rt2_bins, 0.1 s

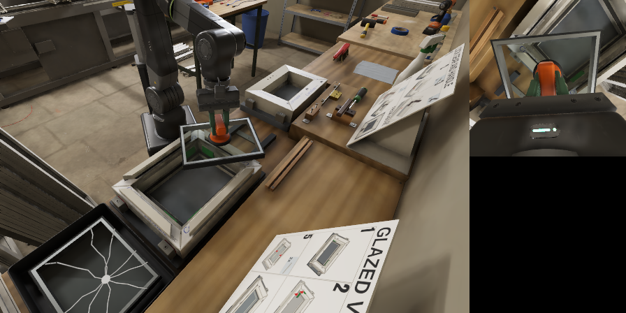R 456 104 1020, 20 -2 -98, -16 -99 -1, 26. Base. Camera 956 -68 1458, -63 28 -72, 38 93 4

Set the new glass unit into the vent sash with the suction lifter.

0 134 119 128 128 128 142 255 128 128 128
